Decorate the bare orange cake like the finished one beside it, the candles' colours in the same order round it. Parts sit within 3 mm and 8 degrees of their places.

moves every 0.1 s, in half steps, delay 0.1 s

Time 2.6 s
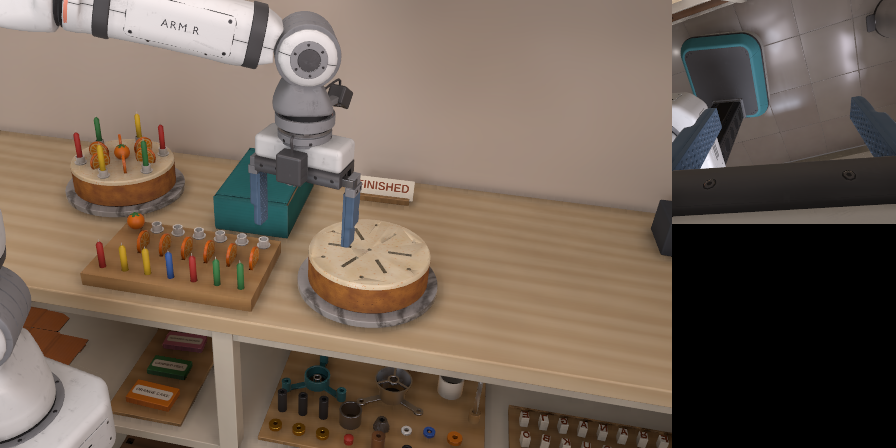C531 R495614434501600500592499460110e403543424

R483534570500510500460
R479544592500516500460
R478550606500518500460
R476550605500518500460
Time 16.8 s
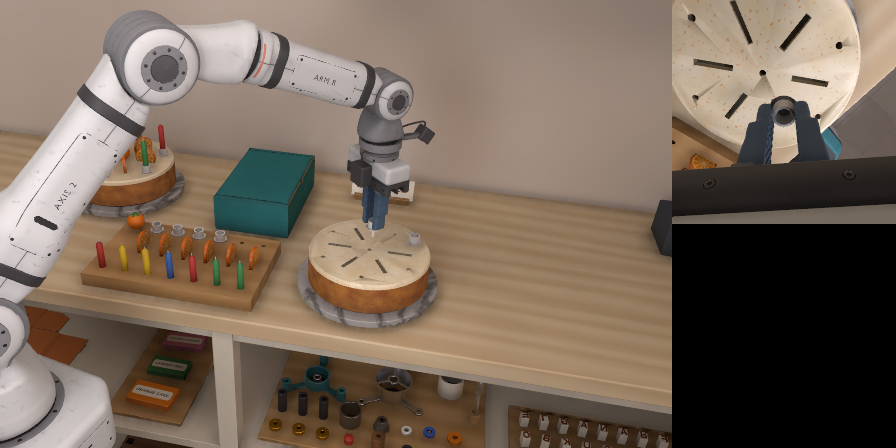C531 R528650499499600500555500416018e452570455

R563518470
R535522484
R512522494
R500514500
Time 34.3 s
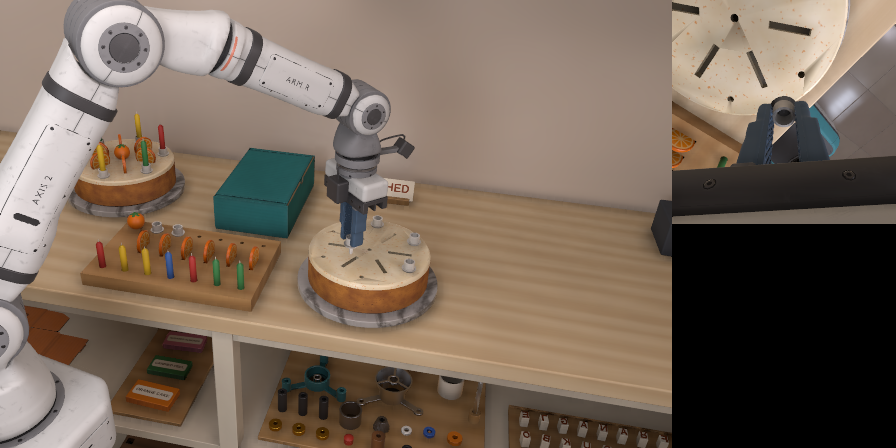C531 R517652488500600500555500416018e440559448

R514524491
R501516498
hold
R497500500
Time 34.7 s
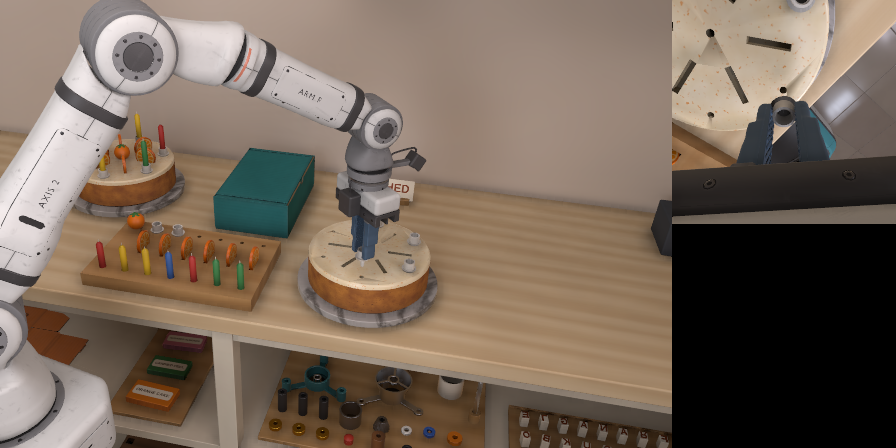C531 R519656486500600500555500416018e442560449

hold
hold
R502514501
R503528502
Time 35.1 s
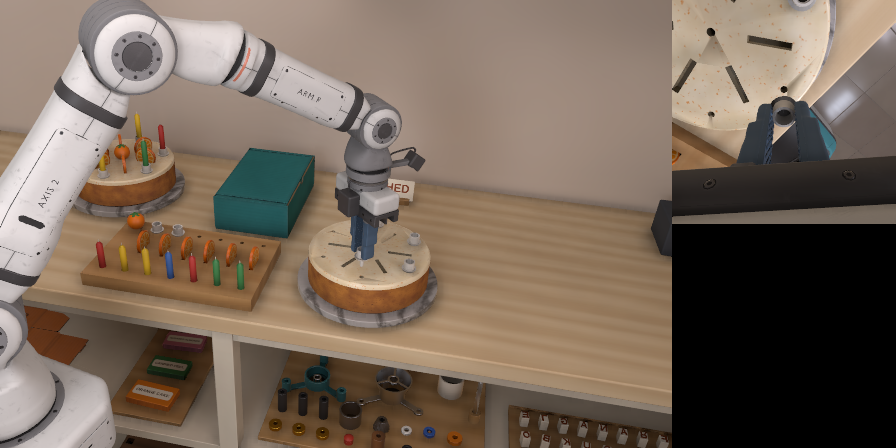C531 R518656487500600500555500416018e442561449

R503532502
R502524501
R498520499
R498520499
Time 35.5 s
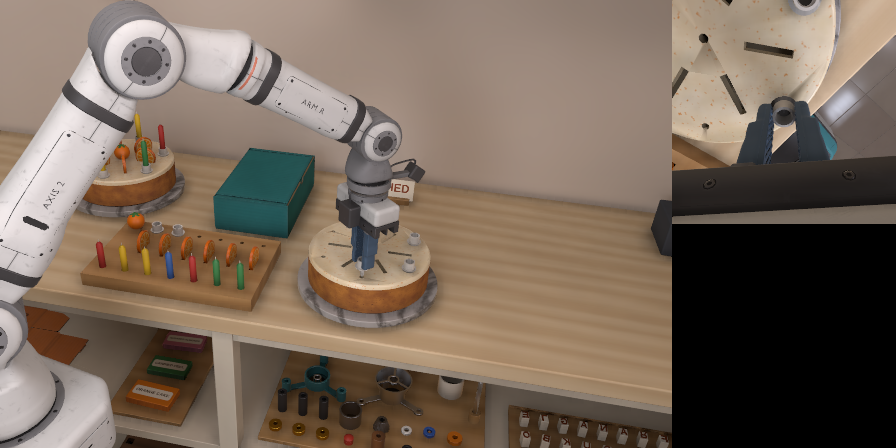C531 R519662487500600500555500416018e444562450

R500520500
R500518500
R500512500
R500508500
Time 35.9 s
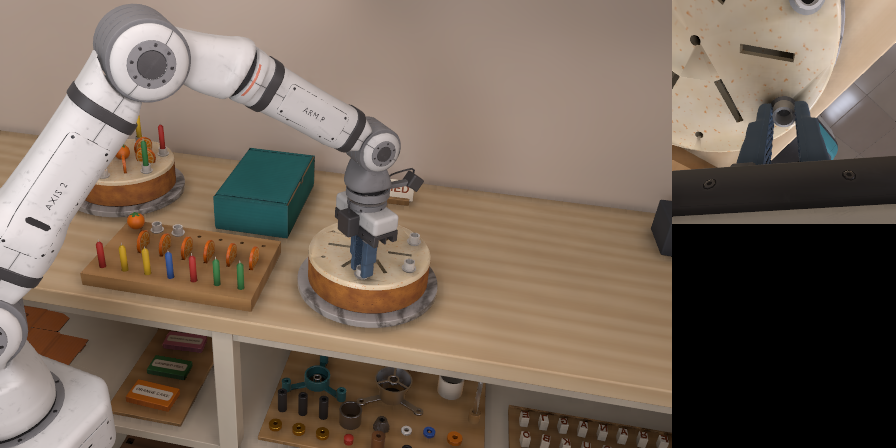C531 R519666487500600500555500416018e446563450

hold
hold
R500502500500500500514
hold
hold
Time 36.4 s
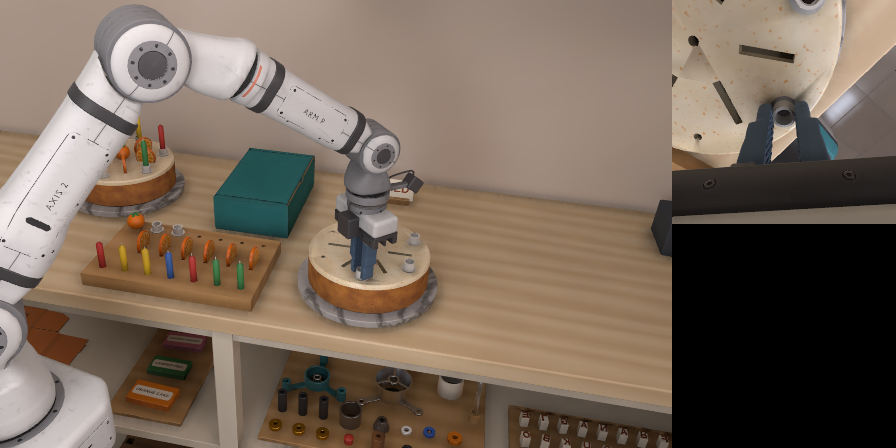C531 R519666487500600500555500416020e446563450

hold
R500496500
R500480500
R497464500
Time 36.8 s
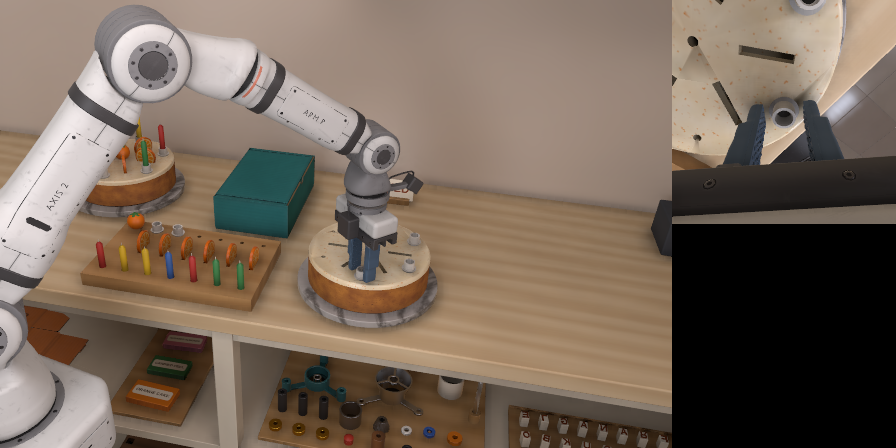C531 R519666487500600500555500416032e445563450

R479450512
R456450525
R432462541
R413478550
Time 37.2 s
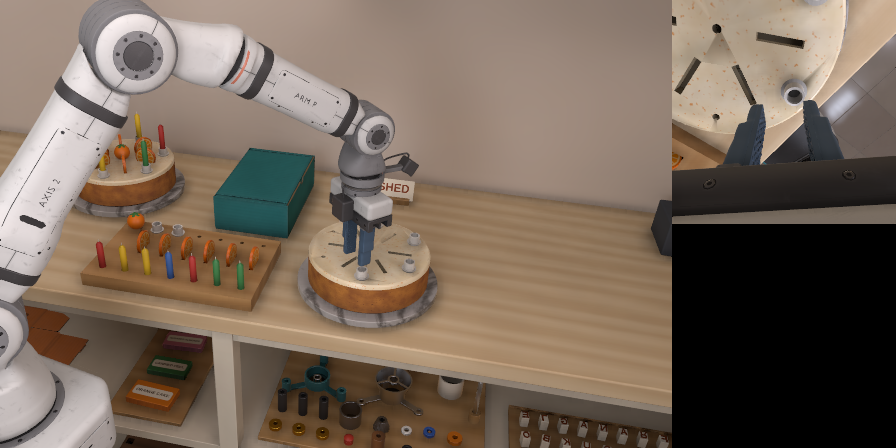C531 R513656490500600500555500416032e438558450

R402490554
R401498556
R401504556
R402508557
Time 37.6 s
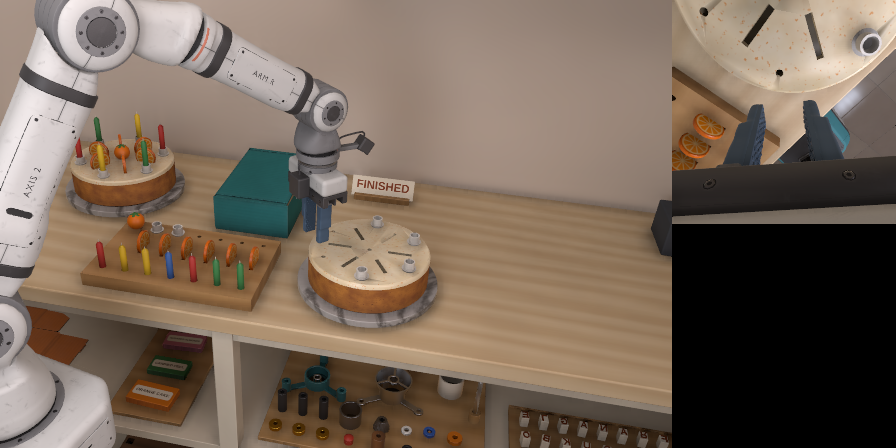C531 R494655501501600500555499416032e427554452

R402512557
R401514556
R401516556
R404516555
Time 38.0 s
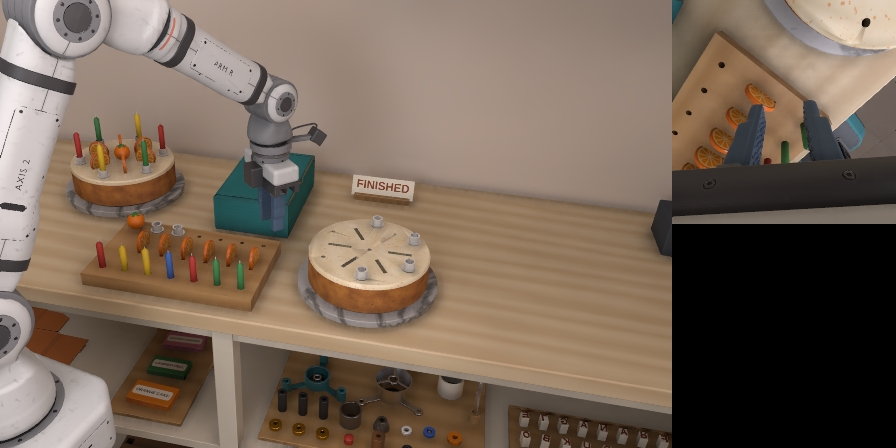C531 R474657513500600500555499416032e419552455

R404518555
R404522555
R404524555
R404526555
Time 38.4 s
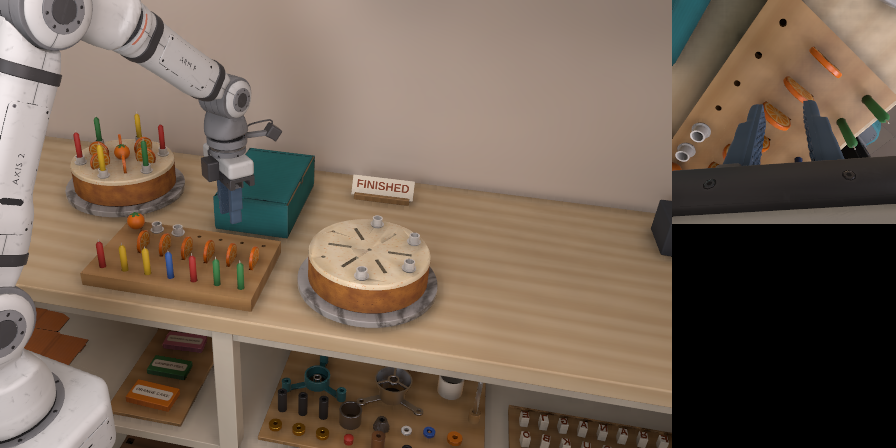C531 R454662524500600500555499416032e412552460

R406528552
R410530550
R426532542
R443532532
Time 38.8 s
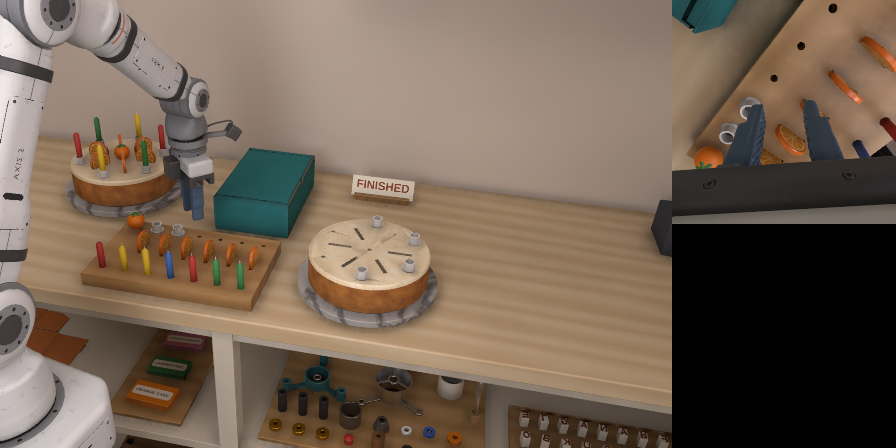C531 R436667535500600500555500416032e407554467

R468530519
R488524506
R500514500
R501506498
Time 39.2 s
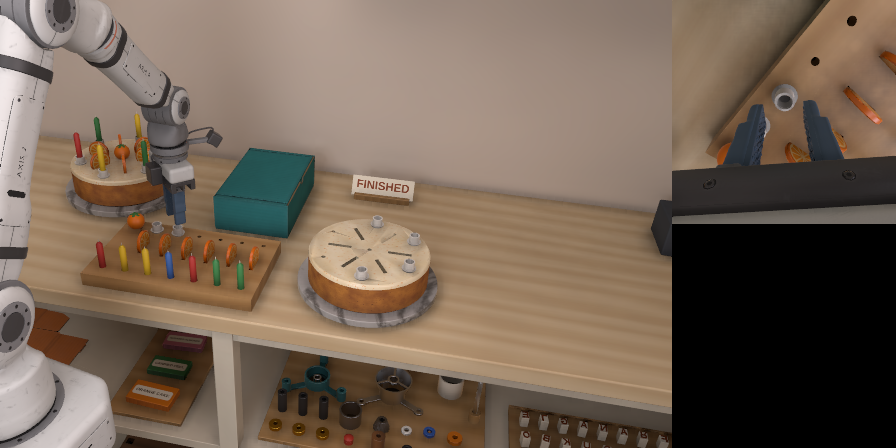C531 R430673538500600500555500416032e407556470

hold
hold
hold
R502508501
R502516501
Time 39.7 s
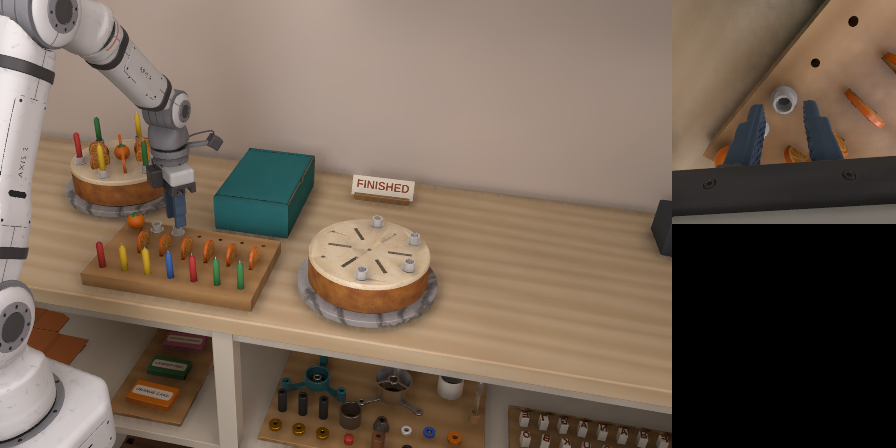C531 R430674538500600500555500416032e407556471

R500522500
R500522500
R498518499
R500512500
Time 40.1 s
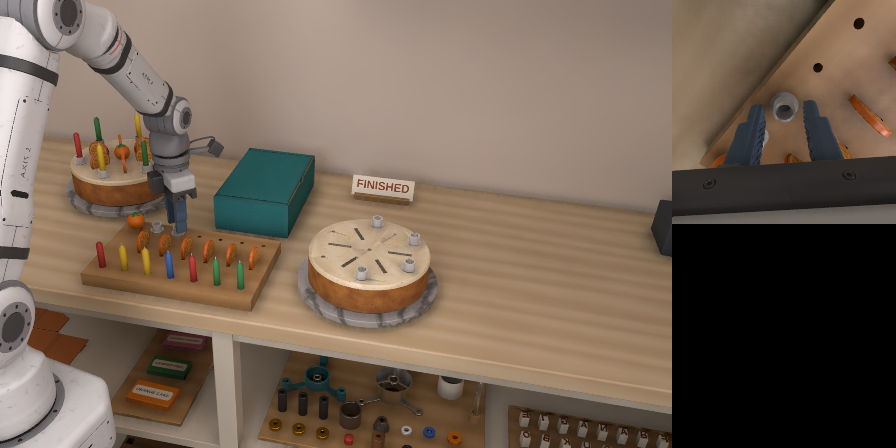C531 R430678538500600500555500416032e408557473

hold
hold
R501500498500500500468
hold
hold
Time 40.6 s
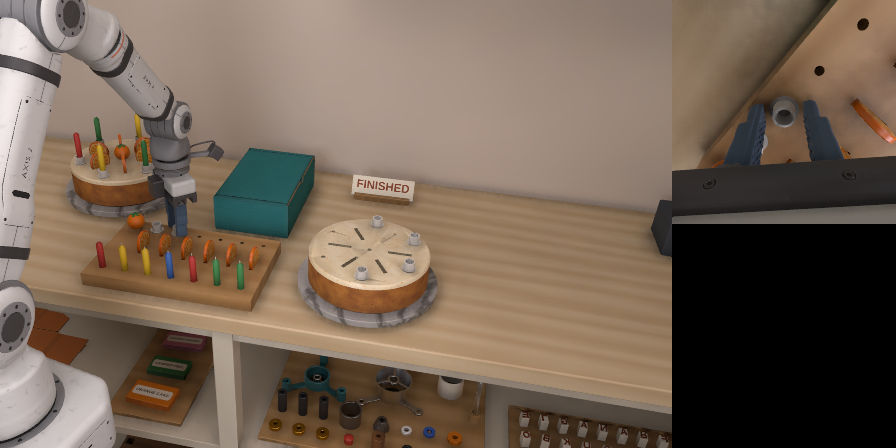C531 R430679538500600500555500416032e408558473

hold
hold
hold
R500496500
R500478500
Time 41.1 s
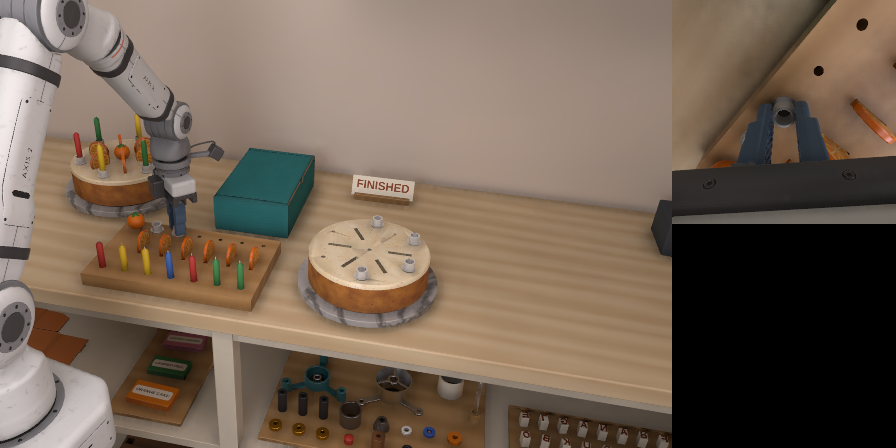C531 R430679538500600500555500416018e408558473

R500456500
R506432499
R520420497
R552422491
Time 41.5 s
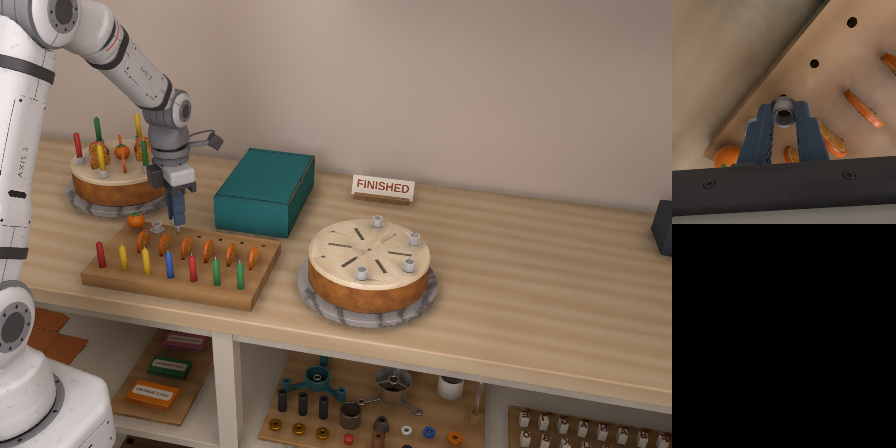C531 R431669538500600500555500416018e406554467

R581432486
R603448480
R610460480
R614472478
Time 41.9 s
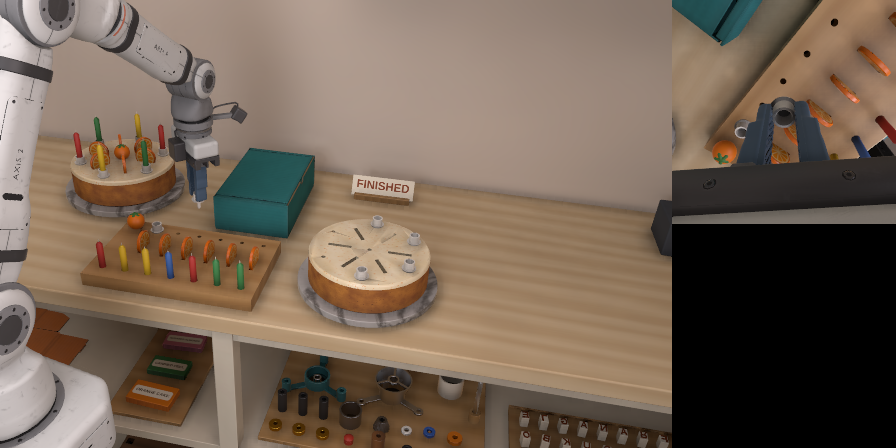C531 R448656534499600500555500416018e412553462

R614478478
R615482476
R615484476
R617488478
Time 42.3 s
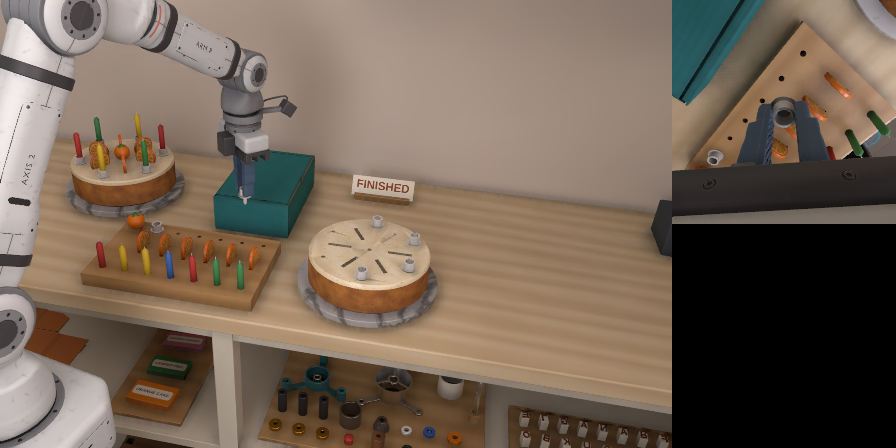C531 R471652530499600500555500416018e421556462

R617494478
R616498479
R611502478
R596508482
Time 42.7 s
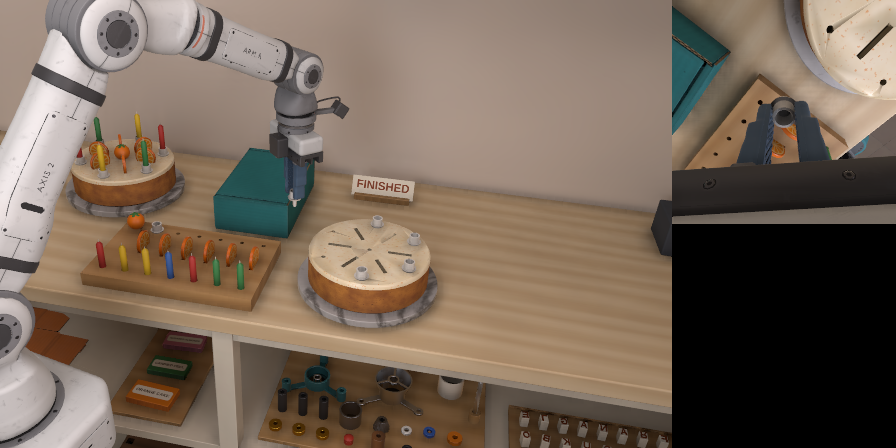C531 R494650525500600500555500416018e434562464

R574516485
R540522493
R515524496
R500516500
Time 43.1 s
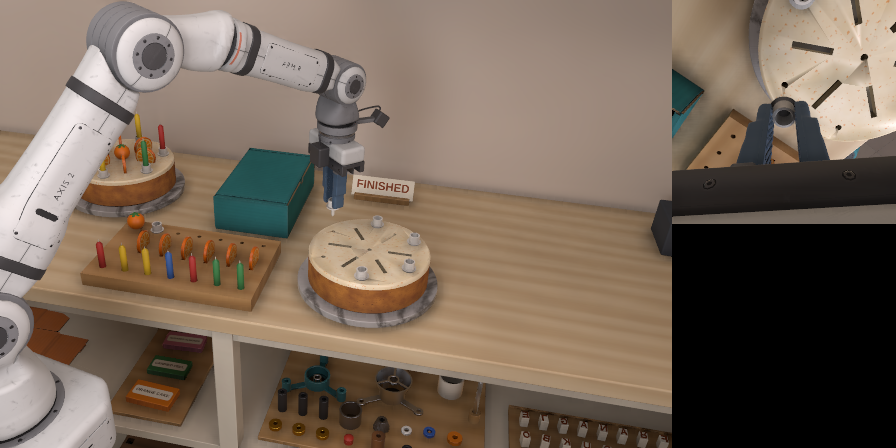C531 R507654523500600500555500416018e440567466

hold
hold
hold
R500516500
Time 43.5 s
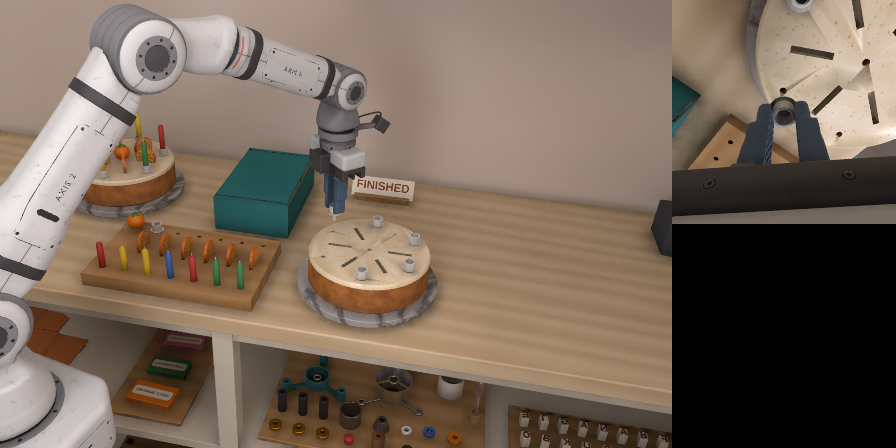C531 R507655523500600500555500416018e440567466

R500530500
R500532500
R500522500
R500518500
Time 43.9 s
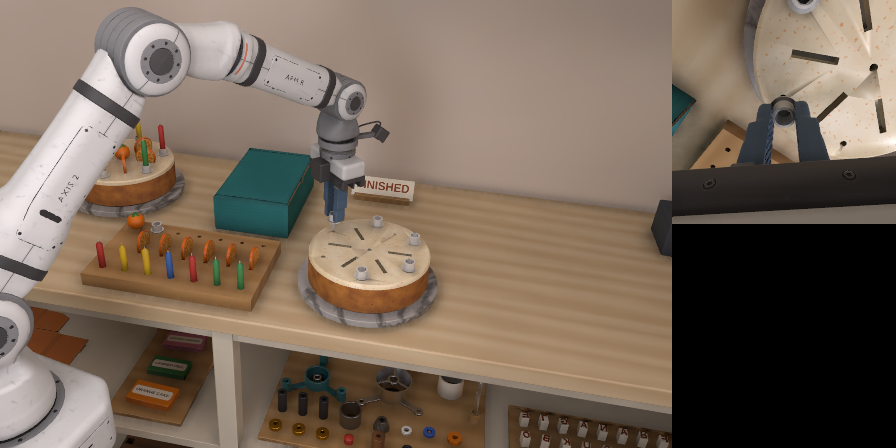C531 R507661523500600500555500416018e441568467

R500520500
R500522500
R498518499
R498512499
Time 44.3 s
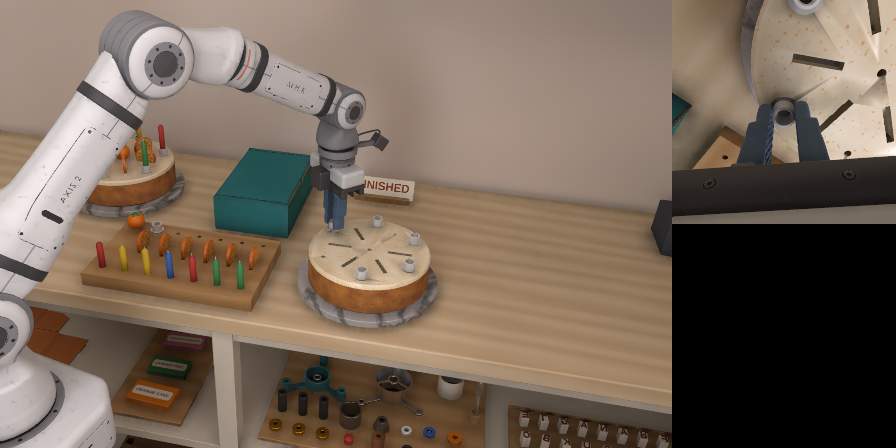C531 R507665523500600500555500416018e442569468

R500506500
hold
hold
R500500500
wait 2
R500500500500500500514
hold
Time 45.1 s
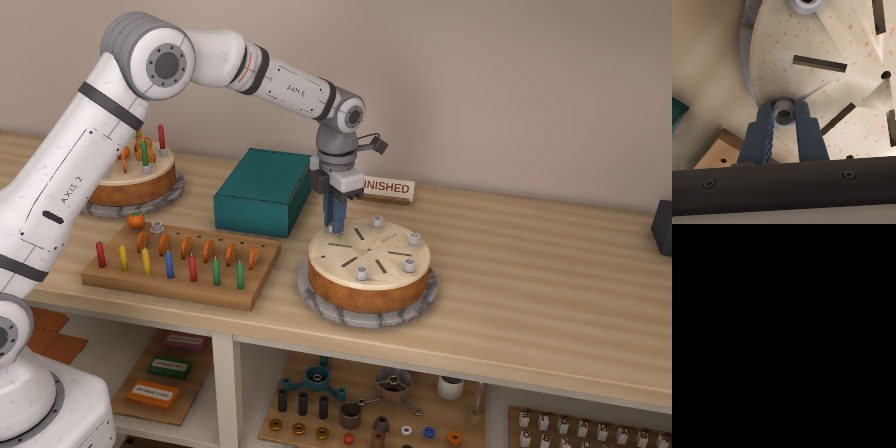C531 R507666523500600500555500416018e443570468

hold
hold
hold
hold
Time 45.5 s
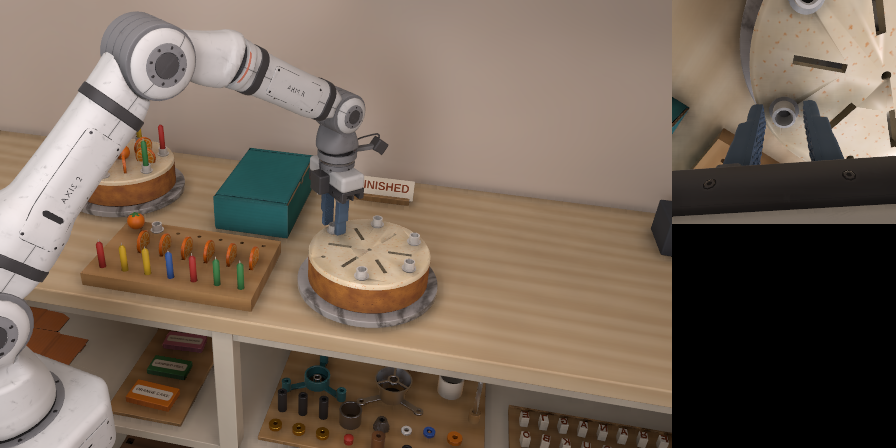C531 R507666523500600500555500416032e443570468

R500490500
R500474500
R488456503500502500500
R465448506500504500500
R436454512500506500500
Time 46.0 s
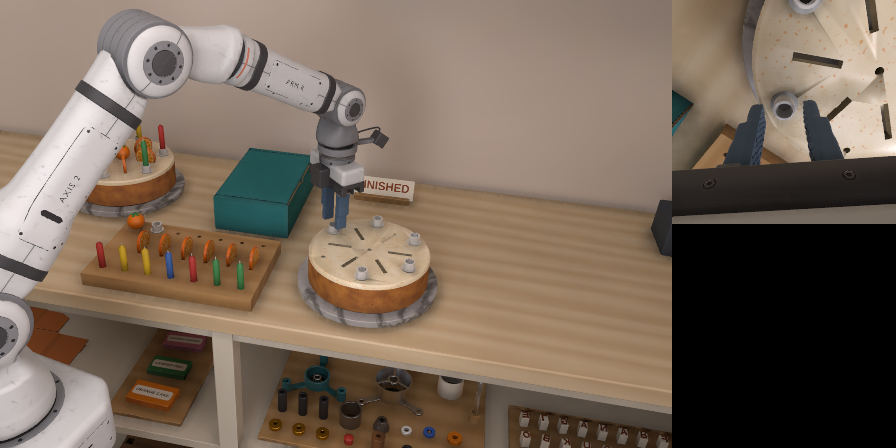C531 R506660523500600500554500416032e439567466

R411468516500508500500
R396486519500510500494
R390498520500510500500
R389506522500508500500
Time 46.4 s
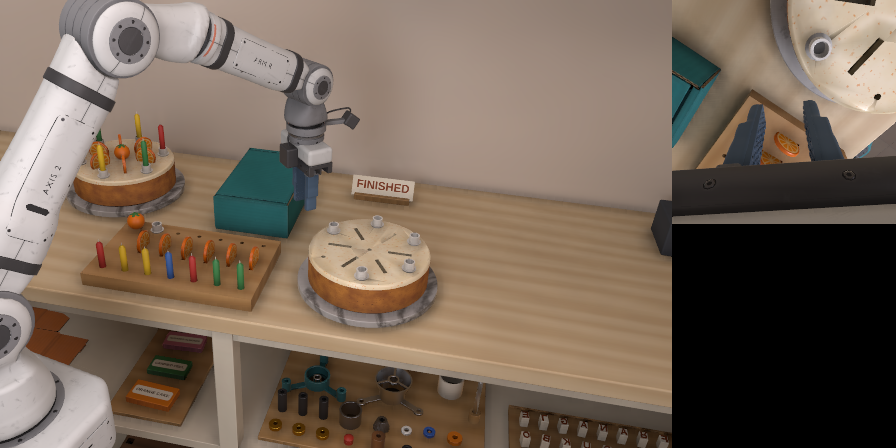C531 R488655527501600500549500413032e428559464

R390510520499508502500
R390512520499508502500
R392516521502510501500
R392518521502510501500
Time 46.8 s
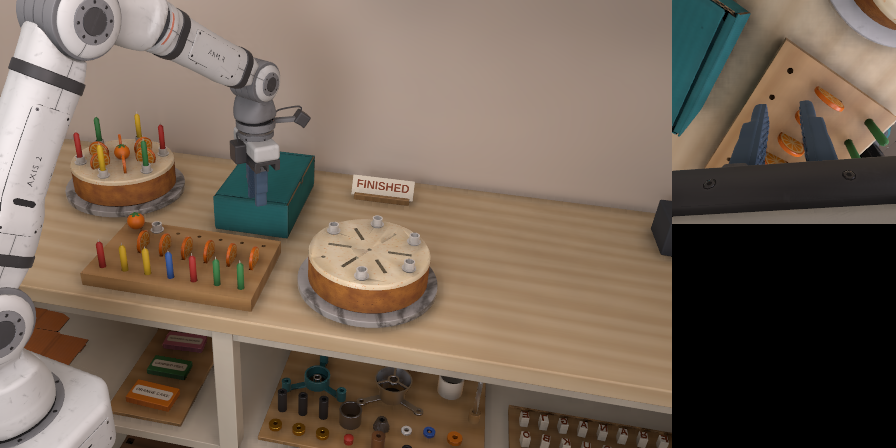C531 R465657531500600499544499410026e417555464

R392522521500508500500
R392524521500508500500
R393526520499508502500
R396528519500510503500
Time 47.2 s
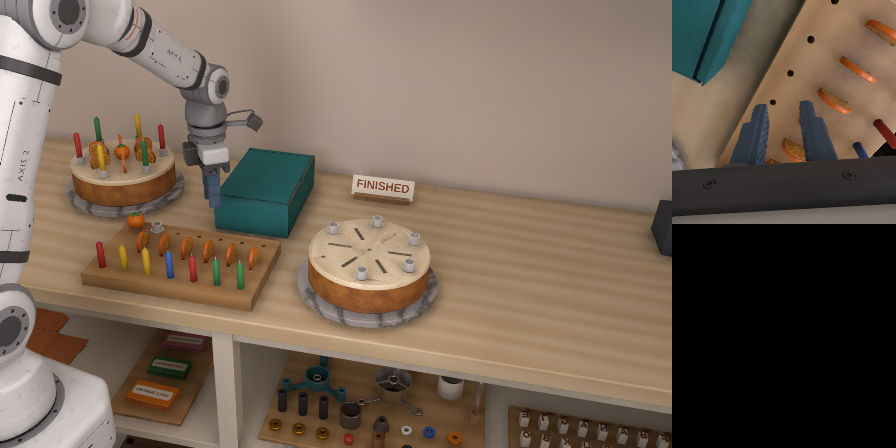C531 R443662536501600500538500407026e409553465

R397532520502510501500
R408534519500508500500
R426534515500506500500
R454532508
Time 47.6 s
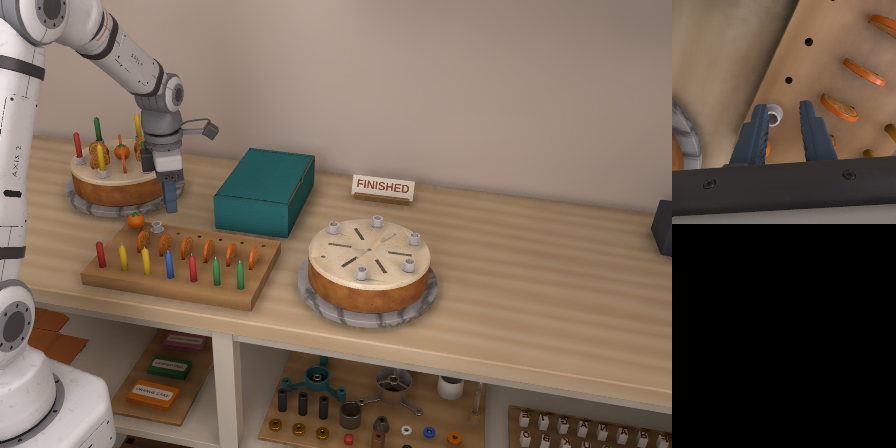C531 R424668539501600500532499405026e403554469

R479528502
R494520501
hold
hold
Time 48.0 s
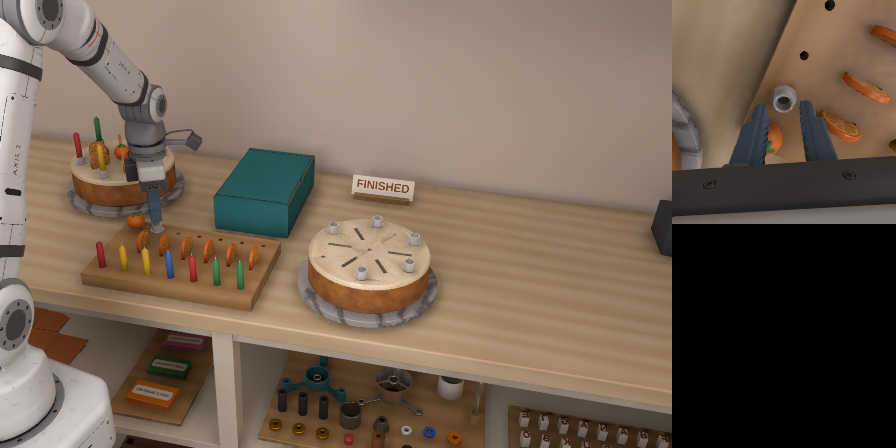C531 R419673540500600500531500405026e402555471

R501498498
hold
hold
hold
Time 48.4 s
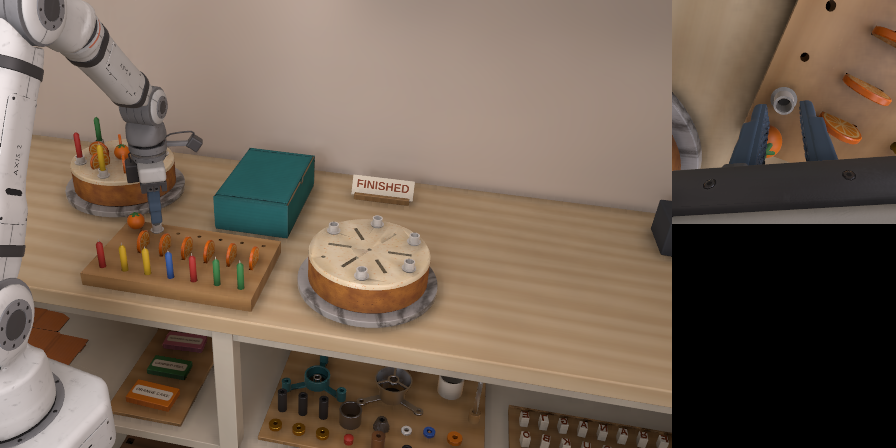C531 R420673540500600500531500405026e402555471

R500510500
R500518500
R498524499
R498522499
R498518499
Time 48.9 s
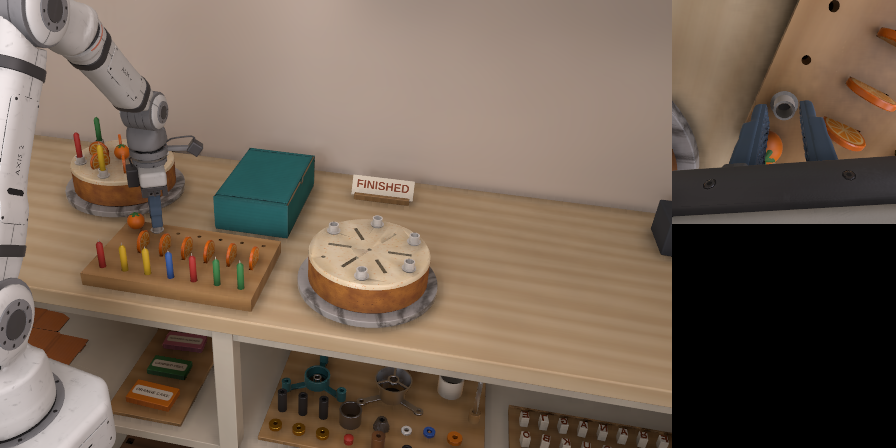C531 R419677540500600500531500405026e403557473

R500512500
hold
R500500500
R500498500500500500474
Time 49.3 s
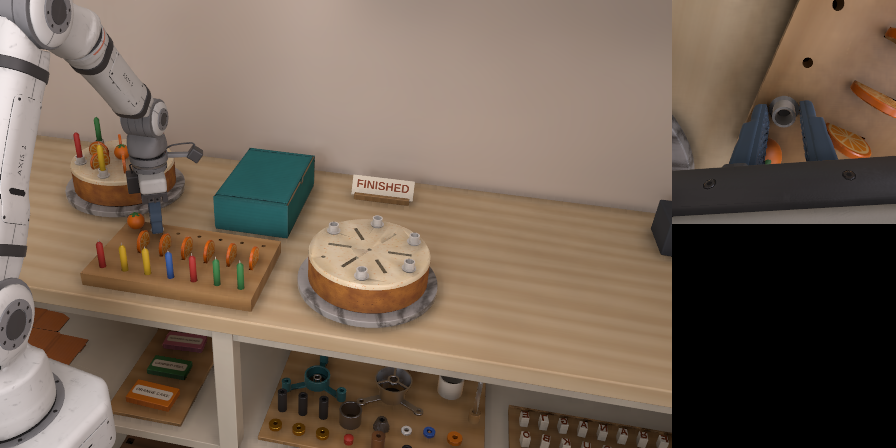C531 R419679540500600500531500405026e403557474

hold
R500500500
hold
R500496500
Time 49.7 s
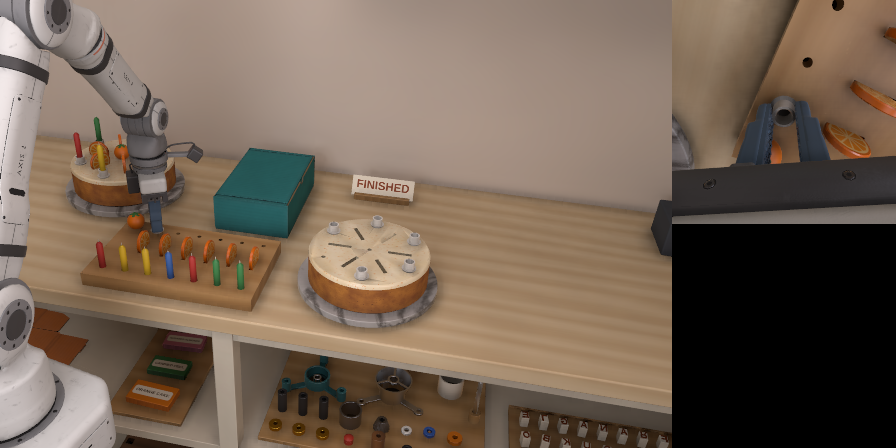C531 R419679540500600500531500405018e403557474

R500480500
R502456501
R507434498
R519422492
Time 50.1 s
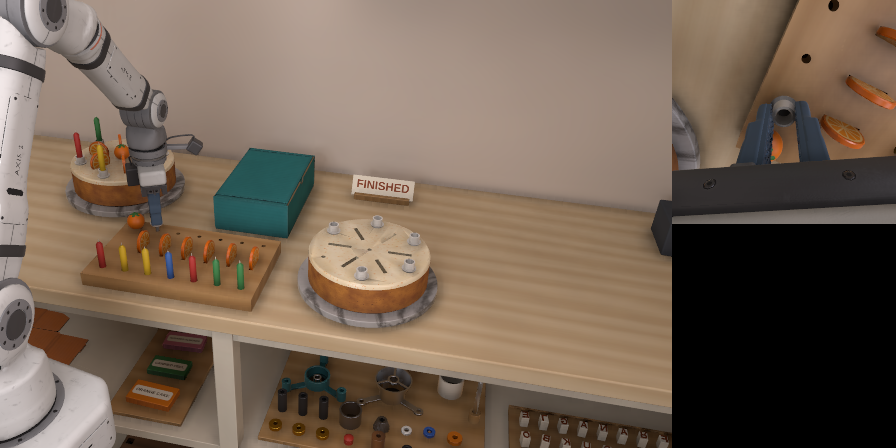C531 R420671540500600500531500405018e402555470

R547424478
R576436465
R596452455
R603462452
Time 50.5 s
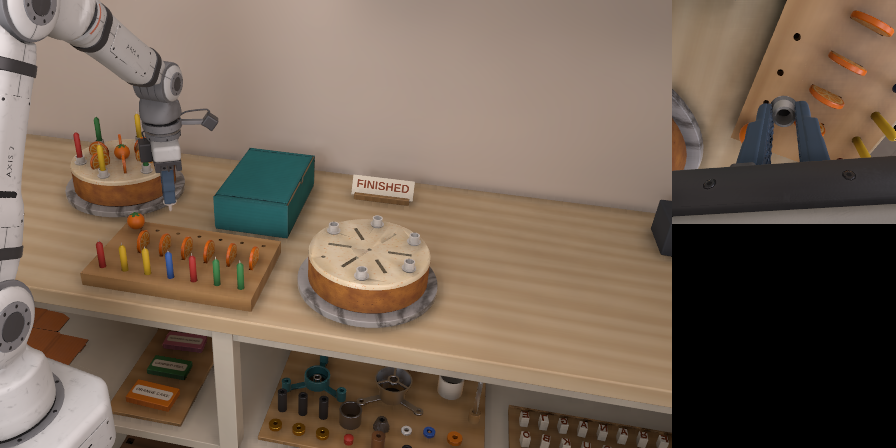C531 R433658534500600500531500405018e405551460

R604470451
R607476450
R610482450
R610484450
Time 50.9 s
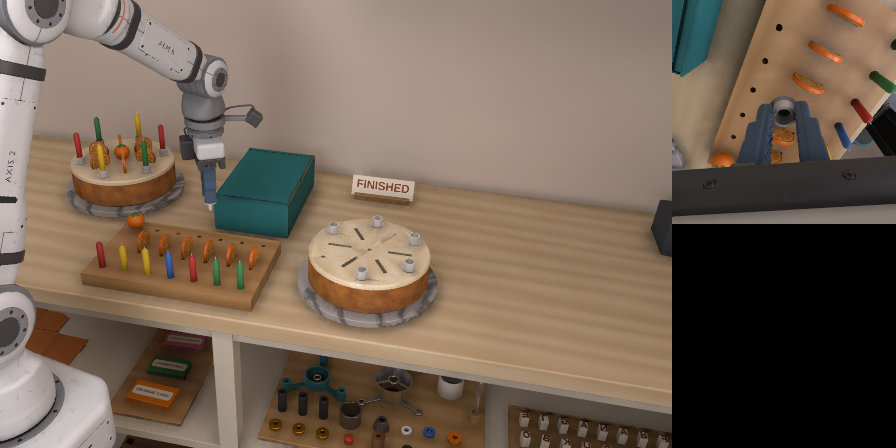C531 R455653524500600500531500405018e411550455

R607488450
R607490450500502500500
R610492450
R610496450
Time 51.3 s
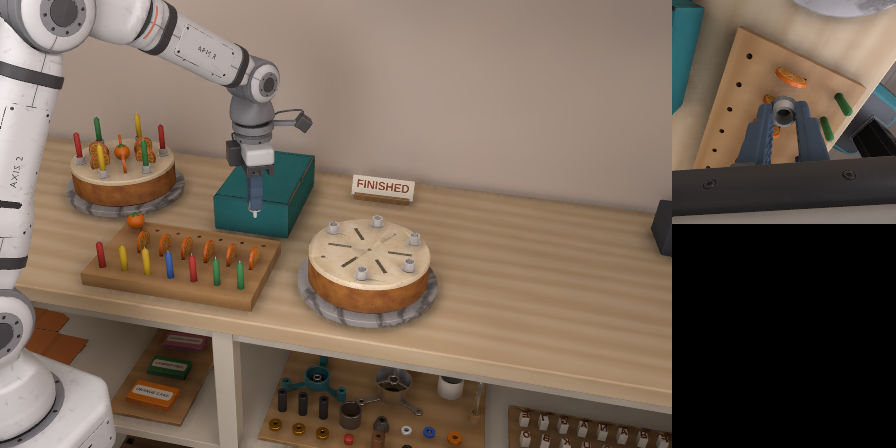C531 R476651514499600500530501405018e419551453

R608500449
R603504452
R590508457
R570516467
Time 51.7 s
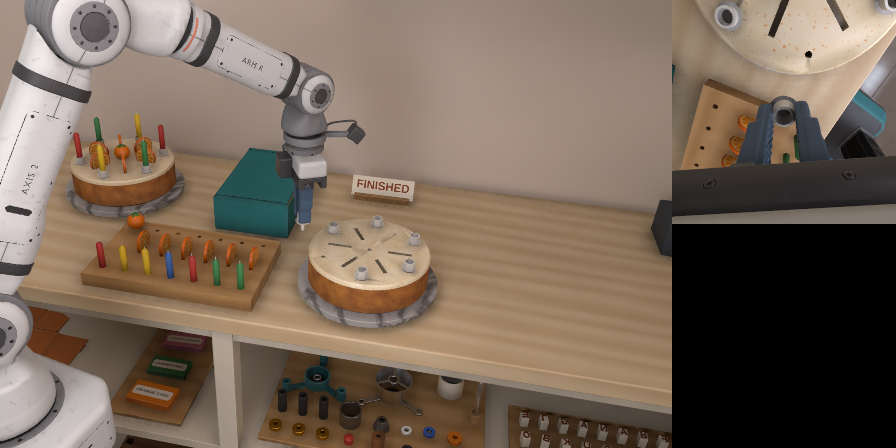C531 R497651504499600500530500405018e430555453

R539522482
R515524494
R500516500
hold
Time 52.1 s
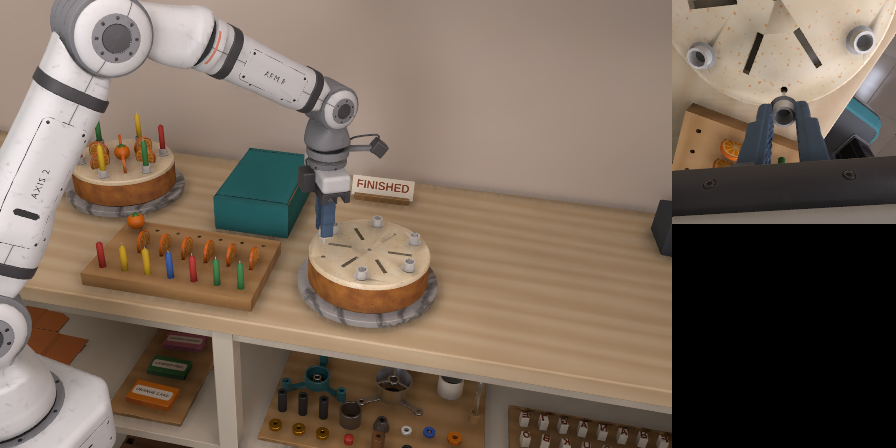C531 R502656502500600500530500405018e434557453

R500500500
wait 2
R500514500
R501528498
R501532498
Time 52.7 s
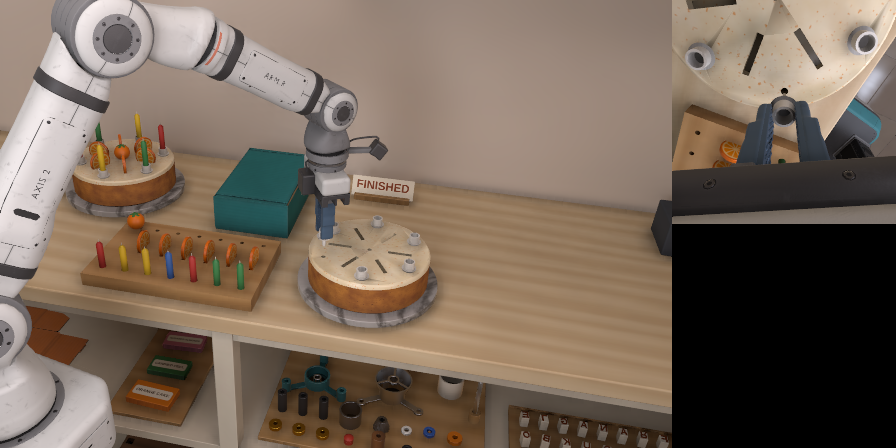C531 R502657501500600500530500405018e435558454

R501524498
R498520499
R500520500
R500520500
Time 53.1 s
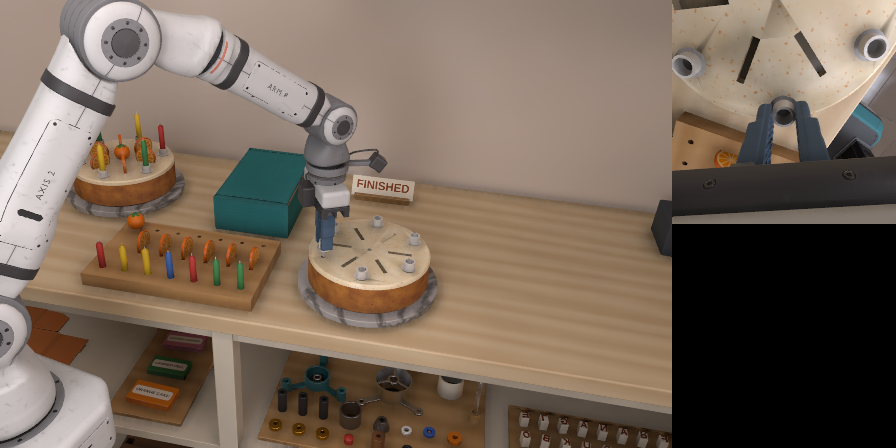C531 R502662501500600500530500405018e436559455

R500518500
R500514500
R500508500
hold
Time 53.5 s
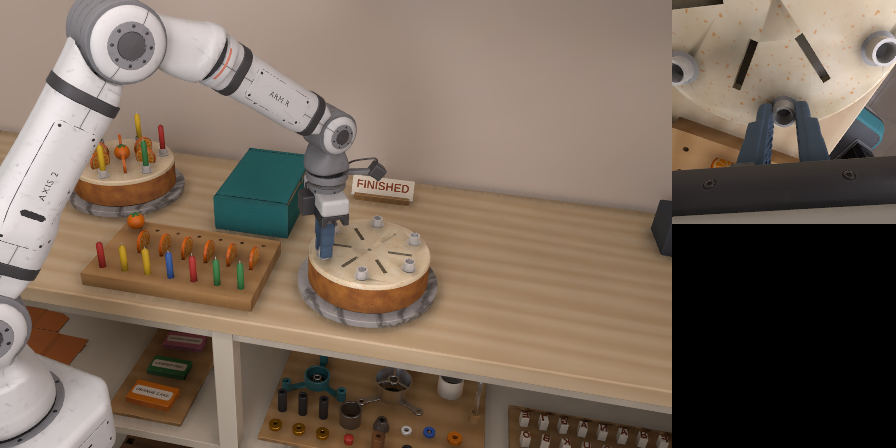C531 R503666501500600500530500405018e437560456

hold
R500502500500500500514
hold
hold
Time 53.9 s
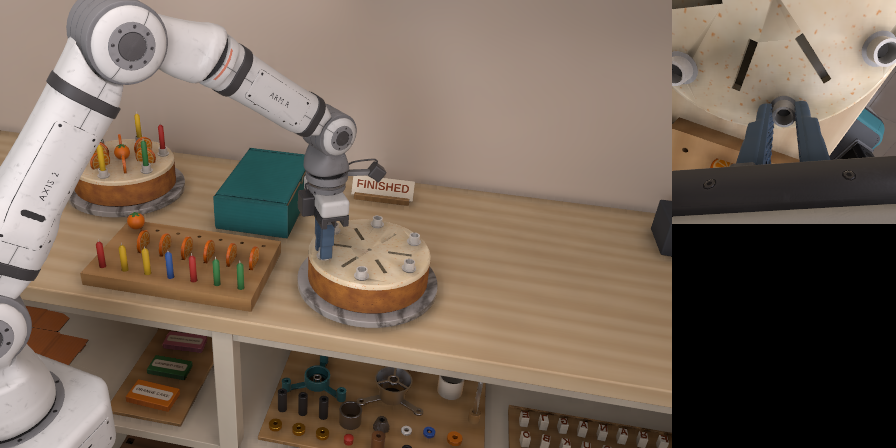C531 R502666501500600500530500405020e437560456

hold
hold
hold
R500488500
R500468500
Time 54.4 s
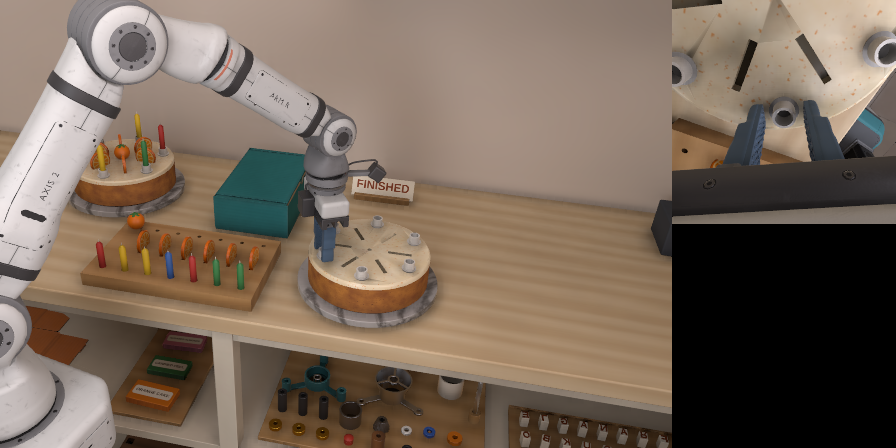C531 R503666501500600500530500405032e437560456

R489448504500508500500
R468436513500522500500
R438450523500532500500
R410480533500538500500
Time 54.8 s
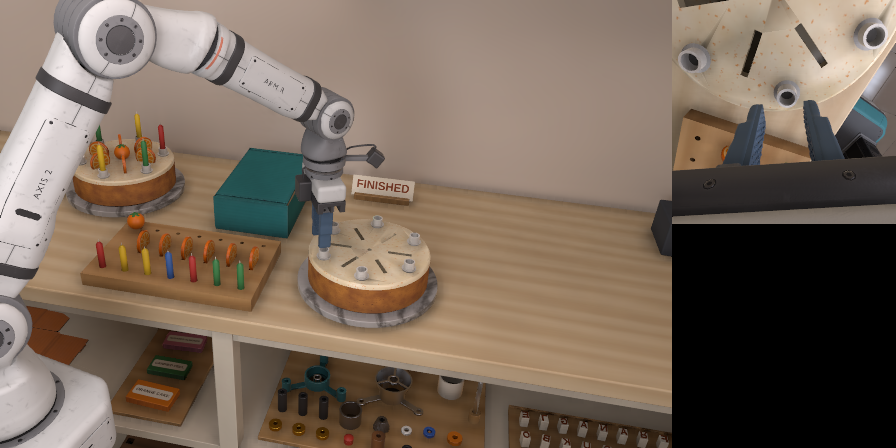C531 R498656503500600500521500402032e430556453

R397514538500540500523
R394536541500542500500
R406548535500538500500
R425552526499534502500
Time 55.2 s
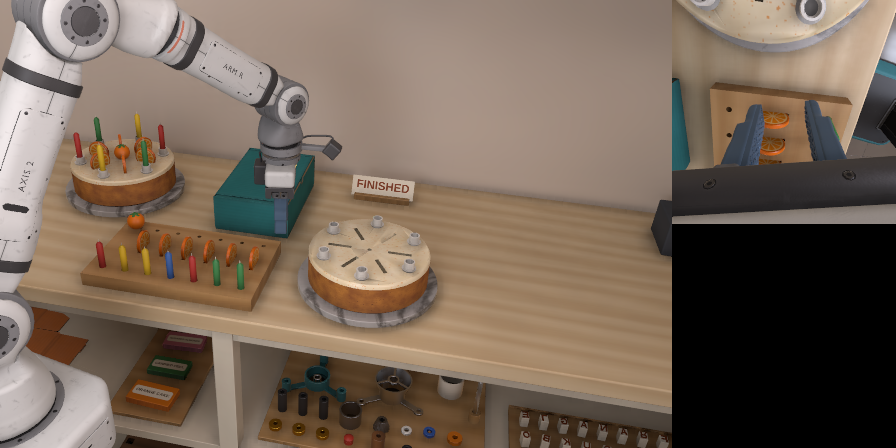C531 R478659511500600500493500400043e421553455

R454548515499524502500
R478540506
R494526501502504501500
hold
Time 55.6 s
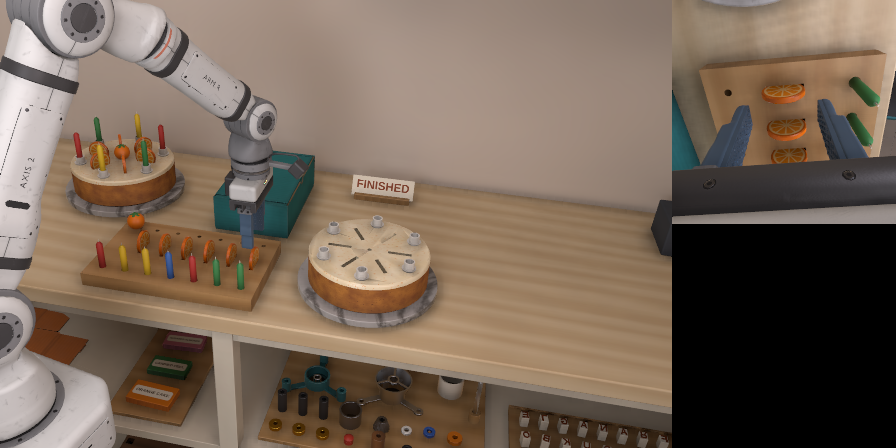C531 R470668514500600499480499402055e421554458

R502502501
hold
hold
R500514500
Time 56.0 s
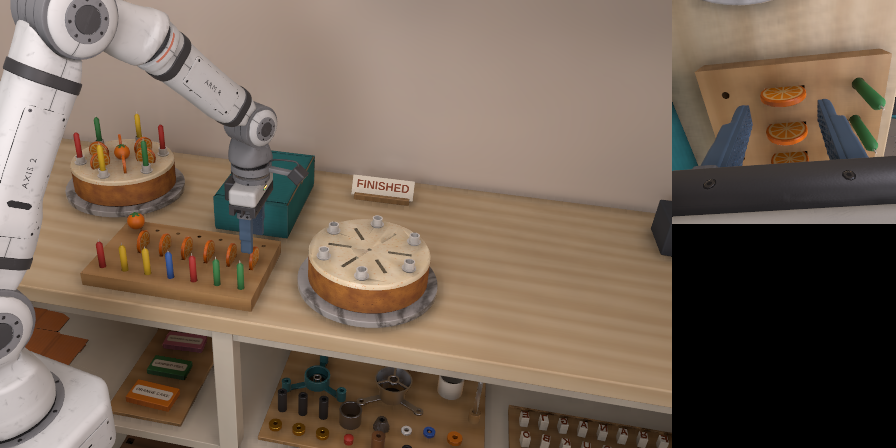C531 R470669514499600500479500402055e422554458

R502530501
R502544501
R500546500
R500534497
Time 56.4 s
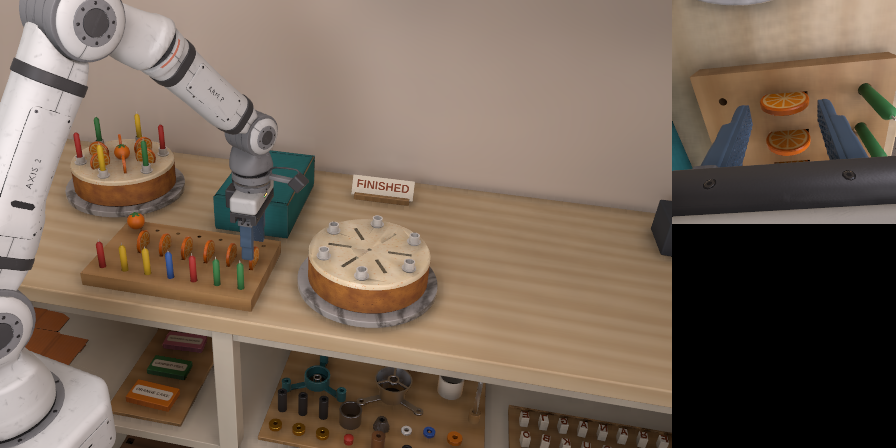C531 R470675514499600500479500402055e425557462

R500520497
R500508500
hold
hold
